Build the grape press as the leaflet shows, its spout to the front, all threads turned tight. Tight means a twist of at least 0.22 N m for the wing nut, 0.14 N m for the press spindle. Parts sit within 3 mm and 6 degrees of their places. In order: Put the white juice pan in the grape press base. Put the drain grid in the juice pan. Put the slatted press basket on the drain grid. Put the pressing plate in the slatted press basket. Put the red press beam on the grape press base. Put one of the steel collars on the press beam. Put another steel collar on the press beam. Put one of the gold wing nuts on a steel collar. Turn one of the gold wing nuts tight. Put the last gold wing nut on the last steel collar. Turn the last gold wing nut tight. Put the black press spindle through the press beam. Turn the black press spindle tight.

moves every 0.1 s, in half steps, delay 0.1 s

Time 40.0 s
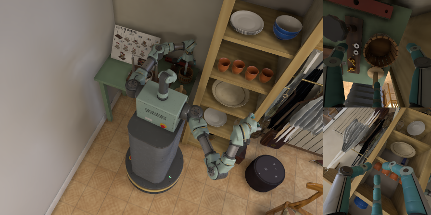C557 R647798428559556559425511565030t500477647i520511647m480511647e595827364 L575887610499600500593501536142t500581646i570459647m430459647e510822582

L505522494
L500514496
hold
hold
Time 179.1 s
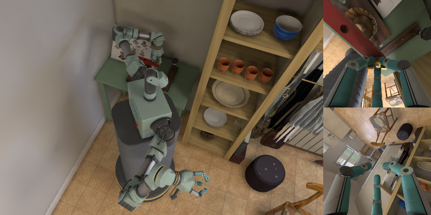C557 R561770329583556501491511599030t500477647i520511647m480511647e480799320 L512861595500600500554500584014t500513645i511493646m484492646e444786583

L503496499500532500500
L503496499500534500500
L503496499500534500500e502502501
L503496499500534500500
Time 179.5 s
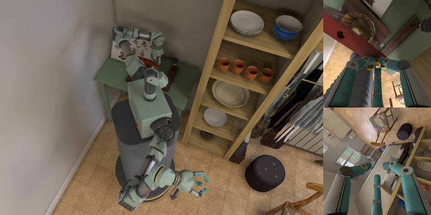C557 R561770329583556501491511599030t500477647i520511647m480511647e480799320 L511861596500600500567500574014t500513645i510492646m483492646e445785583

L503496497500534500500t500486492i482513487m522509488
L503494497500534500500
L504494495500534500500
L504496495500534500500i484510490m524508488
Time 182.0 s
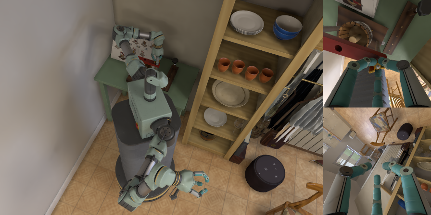C557 R561770329583556501491511599030t500477647i520511647m480511647e480799320 L511861597500600498585501552013t500512645i507494645m479492647e445785584

Lt500504500i504498500m498498500
Lt500509500i510495500m496496499
Lt500521501i518491501m488491499
Lt500528501i524487502m483487500
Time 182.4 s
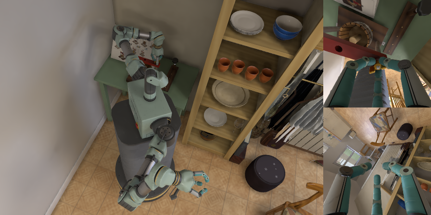C557 R561770329583556501491511599030t500477647i520511647m480511647e480799320 L511861597500600499585501552021t500515645i511492645m476490647e445785584

Lt500534499i521489501m486490500
Lt500517500m494495500
Lt500503501
Lt500494501i503499500
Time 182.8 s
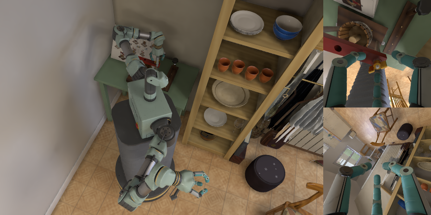C557 R561770329583556501491511599030t500477647i520511647m480511647e480799320 L512861596500600499586501552073t500549645i534480646m461478647e445785584

Lt500495501
hold
L500488500502502501500
L504466500
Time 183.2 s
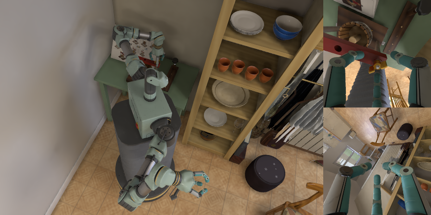C557 R561770329583556501491511599030t500477647i520511647m480511647e480799320 L512861596500600499586501552071t500543646i537479646m462478647e445785584

L518450513
L544444533502496501500
L574456560503492499500
L600480585501488498500
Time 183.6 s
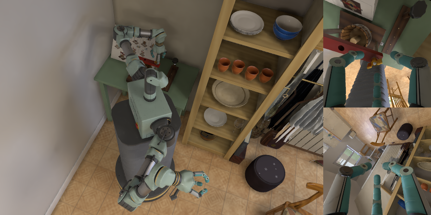C557 R561770329583556501491511599030t500477647i520511647m480511647e480799320 L514855598499600500586501551071t500543647i537479646m462478647e447785584

L617508600500486500500
L624530605500484500500
L624548603500484500500
L621562601502486501500
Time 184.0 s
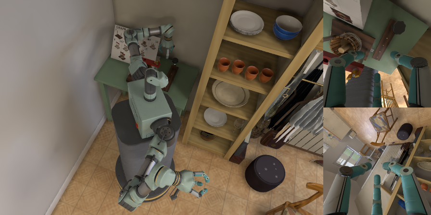C557 R561770329583556501491511599030t500477647i520511647m480511647e480799320 L532855615500600500582500558071t500543647i537479646m462478647e464799591

L610578592502488501500
L592592577504490502500m501500500
L568594558504492500500
L542586537504494500500
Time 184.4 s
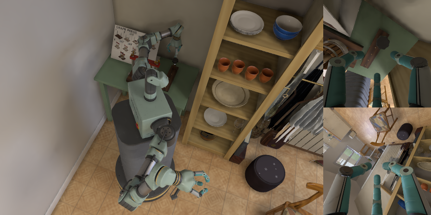C557 R562770329583556501491511599030t500477647i520511647m480511647e480799320 L548865627500600499578501563071t500543647i537479646m462478647e487812593

L521568521
L507550508
L501532503
L500520500
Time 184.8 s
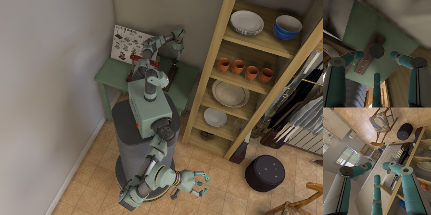C557 R562770329583556501491511599030t500477647i520511647m480511647e480799320 L553878632499600500576500565070t500543647i537479646m463478647e497818591

L500510500
hold
hold
hold
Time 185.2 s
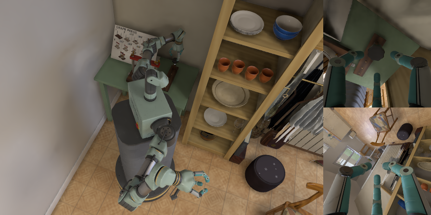C557 R561770329583556501491511599030t500477647i520511647m480511647e480799320 L553880632499600501576500565070t500543647i537479646m463478647e497820591

hold
hold
hold
L496498498
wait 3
L495516502498500499500
L493534506498498499500
L493554506
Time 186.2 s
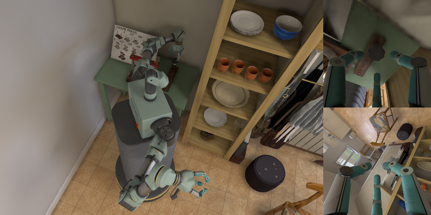C557 R562770329583556501491511599030t500477647i520511647m480511647e480799320 L553881633500600501576500565070t500543647i537479646m463478647e497820591

L497562503
L497556501
L498544499
L498524499
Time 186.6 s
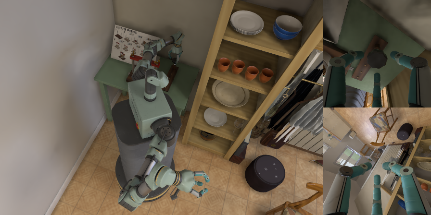C557 R562770329583556501491511599030t500477647i520511647m480511647e480799320 L553890633500600500576501565070t500543647i537479646m463478647e499824589

hold
hold
hold
hold
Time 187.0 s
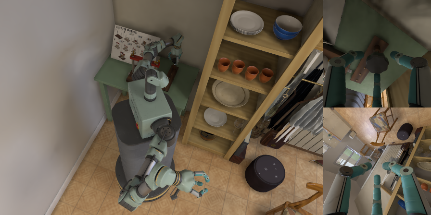C557 R561770329583556501491511599030t500477647i520511647m480511647e480799320 L552894633500600500576500565070t500543647i537479646m463478647e499826589

Lt500492500i493504500m507504500
Lt500488500i490506500m510506500
Lt500488500i490506500m510506500
Lt500497499i497502499m503502499
Lt500491497i487507496m513508496
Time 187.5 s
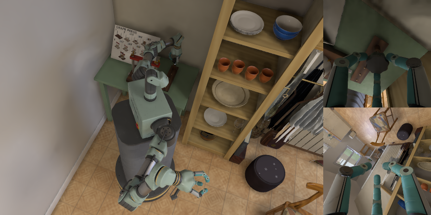C557 R562770329583556501491511599030t500477647i520511647m480511647e480799320 L552894633500600500576500565051t500533647i529484647m470483647e499826589

Lt500481492i475514488m525514488
Lt500474489i468518483m533519482
Lm532518482
L498488499
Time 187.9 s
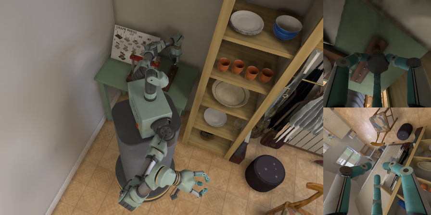C557 R562770329583556501491511599030t500477647i520511647m480511647e480799320 L552894633500600500576500565047t500531645i527485646m472484646e499826589

L499472497
L498442499
L498404499
L487372494500492500500
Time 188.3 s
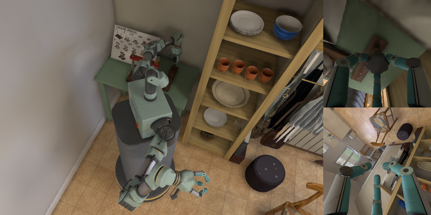C557 R562770329583556501491511599030t500477647i520511647m480511647e480799320 L553889633500600500576500565047t500531645i527485645m472484646e499824589

L470350484500480500500
L440348473500464500500
L411356459498448499500
L387372448498436499500
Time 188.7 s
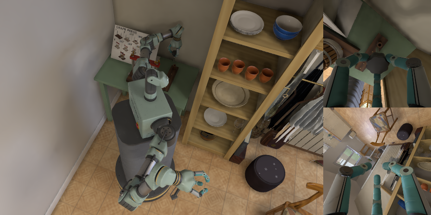C557 R562770329583556501491511599030t500477647i520511647m480511647e480799320 L548868632500600500568500573047t500531645i527485645m472484646e491815592

L374386440498428499500
L363398435498426499500
L359408433498426499500
L355412432497428501500
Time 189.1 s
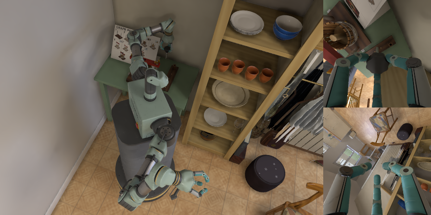C557 R561770329583556501491511599030t500477647i520511647m480511647e480799320 L531853624501600500541499591047t500531645i527485645m472484646e469802592

L354416429497428501500e354376433
L353420428497428501500e360394421
L354426429497428501500e366420412
L365436434498434499500
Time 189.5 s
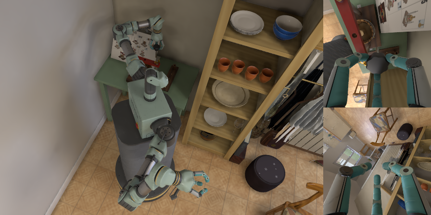C557 R561770329583556501491511599030t500477647i520511647m480511647e480799320 L506838613500600500499500600047t500531645i527485645m472484646e446783584

L384450445498444499500
L415472459498458499500
L450492475497474501500
L475508487499486502500
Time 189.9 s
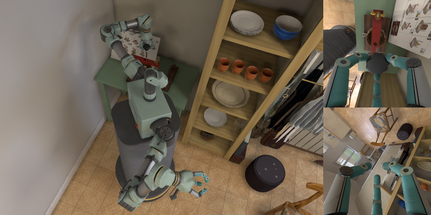C557 R561770329583556501491511599030t500477647i520511647m480511647e480799320 L490832605501600500472500596047t500531645i527485645m472484646e429775571

L494512495
L498510499i470515484
hold
hold
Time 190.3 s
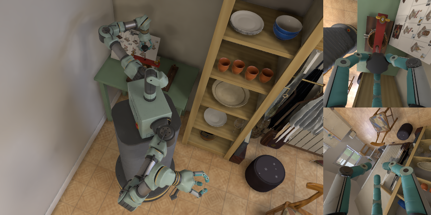C557 R561770329583556501491511599030t500477647i520511647m480511647e480799320 L487833604500600500466500594047t500530645i527485645m472484646e426775568

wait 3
L503496499
L505498498
hold
hold
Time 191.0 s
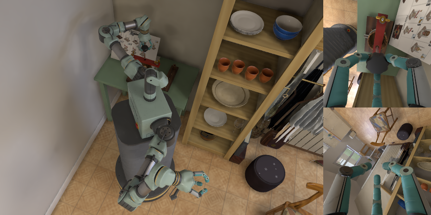C557 R561770329583556501491511599030t500477647i520511647m480511647e480799320 L487834604500600500466500594047t500530645i527485645m472484646e426775569

L503496499
hold
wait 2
L501518498
L502540496499500502500
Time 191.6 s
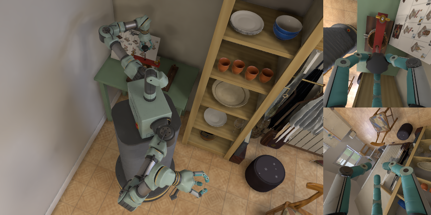C557 R561770329583556501491511599030t500477647i520511647m480511647e480799320 L487834604500600500466500594047t500530645i527485645m472484646e427775569

L502564496
L503574499
L503578499
L503574499e500532509
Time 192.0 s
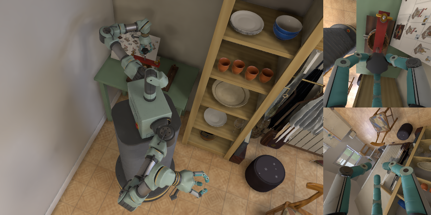C557 R561770329583556501491511599030t500477647i520511647m480511647e480799320 L487842604500600499466501594047t500530645i527485645m472484646e427778570

L501560498
L501542498500504500500
L501522498500524500500
L501510498500550500500
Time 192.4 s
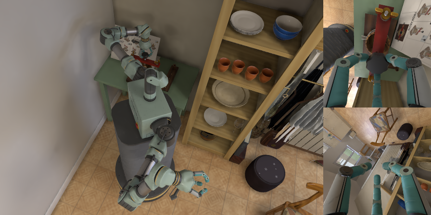C557 R561770329583556501491511599030t500477647i520511647m480511647e480799320 L487852604500600499466501594047t500530645i527485645m472484646e427782571

L501502498500578500500
L503498499501598498500
L503496497501604498500e504488500
L503496497502596501500
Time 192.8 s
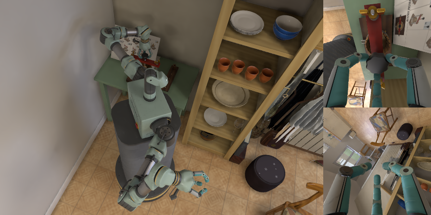C557 R561770329583556501491511599030t500477647i520511647m480511647e480799320 L487854604500600499499501600047t500531645i527485646m472484646e428780571

L503496497502570501500
hold
hold
hold
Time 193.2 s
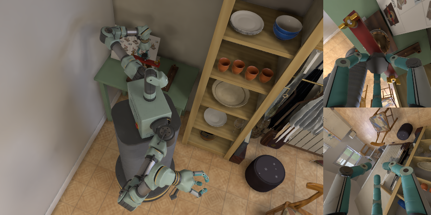C557 R561770329583556501491511599030t500477647i520511647m480511647e480799320 L487854604500600500540500591047t500531645i527485646m472484646e428779571

hold
hold
Lt500482494i476512489m525514489
Lt500494498i491504497m509505497
Lt500501500i501500500m499500500
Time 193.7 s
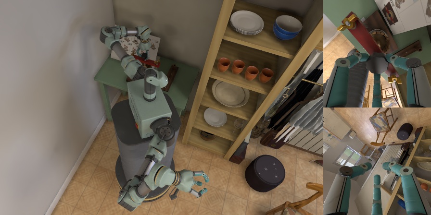C557 R561770329583556501491511599030t500477647i520511647m480511647e480799320 L487854604500600500543500590047t500531645i527485646m472484646e428779571

L503498497t500502500i501499500m498499500
Lt500503500i502498500m497498500
Lt500503500i502498500m497498500
Lt500510500i508494500m492496500
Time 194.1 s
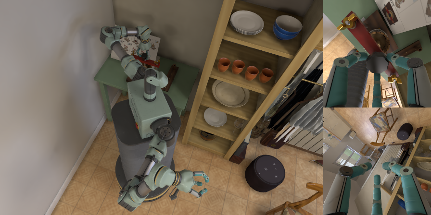C557 R561770329583556501491511599030t500477647i520511647m480511647e480799320 L487854604500600500543500590053t500534646i531484646m470482646e428779571

Li509493500
Lt500507501i507495501m494497501
Li503498501
L502496496
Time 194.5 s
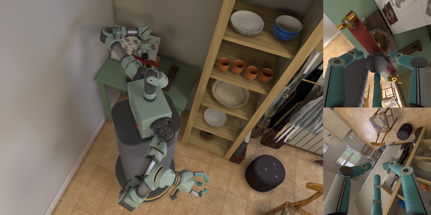C557 R561770329583556501491511599030t500477647i520511647m480511647e480799320 L488854604500600500542500591072t500544647i539477647m462478647e428779571

L507494479i499501500
L514492456498500499500
L516492432
L509494418
L486498419
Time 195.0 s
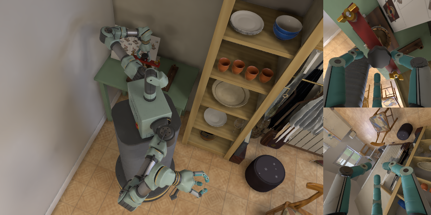C557 R561770329583556501491511599030t500477647i520511647m480511647e480799320 L489854599500600500543500591073t500545647i538478647m462478647e427778570

L459500426e454490452
L430500455t500493499e446486440
L412500491t500492499e447486438
L413500537t500493499e462486454
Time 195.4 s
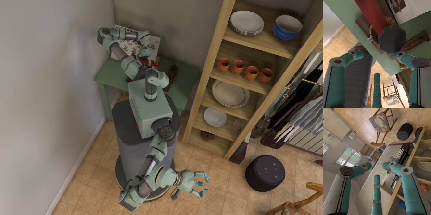C557 R562771328583556501491511599030t500477647i520511647m480511647e480799320 L488853587501600499545500589074t500547647i538478647m462478647e422777565

L439500571t500502500e489496486
L486502584t500505501
L528504579t500507501
L565502554t500509502
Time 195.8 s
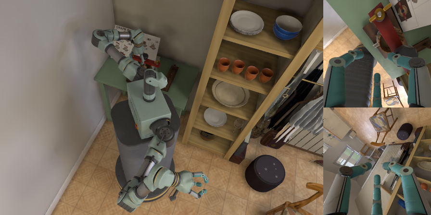C557 R560770328583555501491511599030t500477647i520511647m480511647e480799320 L476853592501600499543500590067t500536645i538478647m462478647e418776560

L588502520t500511502
L589502473t500511502
L566500438t500501500
L521498420t500498500
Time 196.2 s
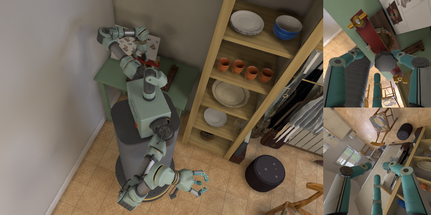C557 R561770330583556501491511599030t500477647i520511647m480511647e481799319 L486854600500600499542500591076t500549647i538478647m462478647e426778569

L481498421t500495499e468494468
L444500444t500494499e451490449
L421500475t500492499e446486440
L415500518t500493499e454484446
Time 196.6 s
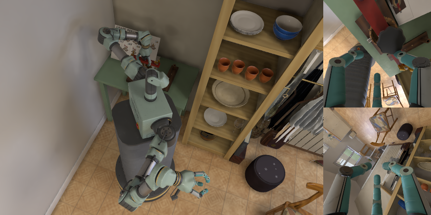C557 R562770328583556501491511599030t500477647i520511647m480511647e480799320 L489854589500600500543500590077t500551647i538478647m462478647e424778566

L426500556t500499500e475492469
L466504579e503500503
L507504587t500506501
L547504570t500509502
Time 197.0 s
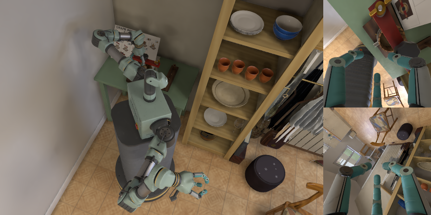C557 R561770328583555501491511599030t500477647i520511647m480511647e481799320 L476854591500600499543500590067t500536645i538478647m462478647e418776560

L579502545t500513502
L590502500t500515503
L590502457t500510501
L548500428
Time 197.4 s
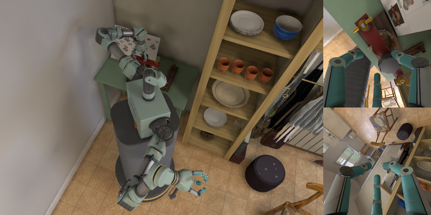C557 R560770330583555501491511599030t500477647i520511647m480511647e481799319 L483855601501600500541500591076t500549647i538478647m462478647e425778568

L504498418t500498500e478500481
L461498432t500495500e457494459
L431500458t500494500
L417500495t500491499
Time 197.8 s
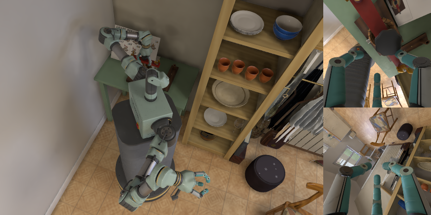C557 R562770328583556501491511599030t500477647i520511647m480511647e480799320 L489855589500600500543500590078t500553647i538478647m462478647e424778567

L409502535t500492499
L428502575
L457504595t500504501
L501504595t500506501
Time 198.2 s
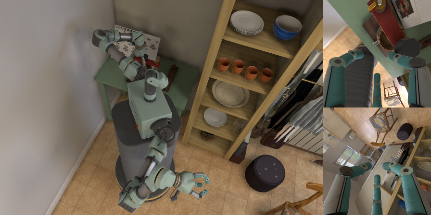C557 R561770328583556501491511599030t500477647i520511647m480511647e481799320 L477855590500600500543500590068t500538646i538478647m462478647e418775560

L544502582t500506501e547520557
L574502549t500503500
L585502521502494501500t500501500
L565502503502458501500
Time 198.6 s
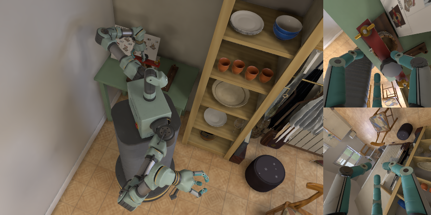C557 R561770329583556501491511599030t500477647i520511647m480511647e481799320 L478856602500600499543501590072t500544647i538478647m462478647e423777566

L538500498502418501500
L514498498500382500500e503524508
L504498500500374500500e497524503
L503498499500402500500
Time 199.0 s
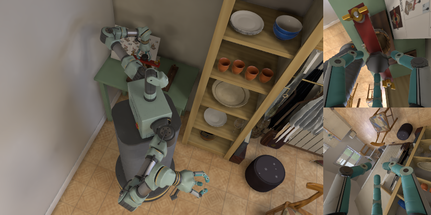C557 R561770329583556501491511599030t500477647i520511647m480511647e481799320 L487857604500600500512500599073t500545647i538478647m462478647e428780571

L502498501500442500500
hold
L501498498
hold
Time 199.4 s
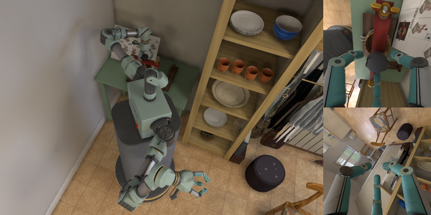C557 R561770329583556501491511599030t500477647i520511647m480511647e480799320 L488857604500600500471500596073t500545647i538478647m462478647e427783571

hold
Lt500496500i496502500m504502500
Lt500488500i489506500m511506500
Lt500488500
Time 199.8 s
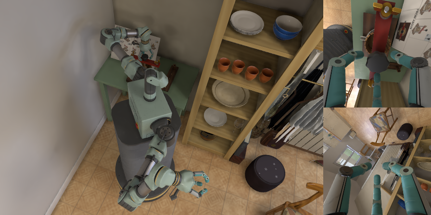C557 R561770329583556501491511599030t500477647i520511647m480511647e480799320 L488857603500600500469500595072t500544647i538478647m462478647e427783571

Lt500488500i490506500m510506500
Lt500493498i491506497m510506497
Lt500484494i481511491m520511491
L501498498500502500500t500476489i471517483m530517483
